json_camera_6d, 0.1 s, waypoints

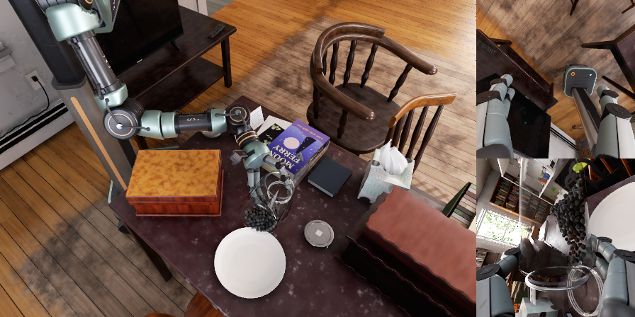R 94 90 819, 40 85 -34, -54 52 67, 90, tips 0 -54 145, 12 53 146, -12 53 146. L -124 -776 1242, 3 62 79, 11 78 -62, 126, tips 0 75 145, 12 -74 147, -12 -74 147. Camera 888, -4 -62 -79
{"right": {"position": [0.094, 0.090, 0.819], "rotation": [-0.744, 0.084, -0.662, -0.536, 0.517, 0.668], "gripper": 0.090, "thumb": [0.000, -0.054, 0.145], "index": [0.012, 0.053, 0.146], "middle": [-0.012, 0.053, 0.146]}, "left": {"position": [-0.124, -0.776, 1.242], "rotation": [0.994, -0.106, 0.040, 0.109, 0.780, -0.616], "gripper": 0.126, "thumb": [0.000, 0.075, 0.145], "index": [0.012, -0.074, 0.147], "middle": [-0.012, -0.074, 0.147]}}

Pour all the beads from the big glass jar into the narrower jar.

{"right": {"position": [0.094, 0.086, 0.820], "rotation": [-0.733, 0.039, -0.679, -0.556, 0.540, 0.632], "gripper": 0.076, "thumb": [0.000, -0.021, 0.141], "index": [0.012, 0.025, 0.144], "middle": [-0.012, 0.024, 0.144]}, "left": {"position": [-0.124, -0.777, 1.243], "rotation": [0.993, -0.107, 0.039, 0.109, 0.780, -0.617], "gripper": 0.126, "thumb": [0.000, 0.075, 0.145], "index": [0.012, -0.074, 0.147], "middle": [-0.012, -0.074, 0.147]}}
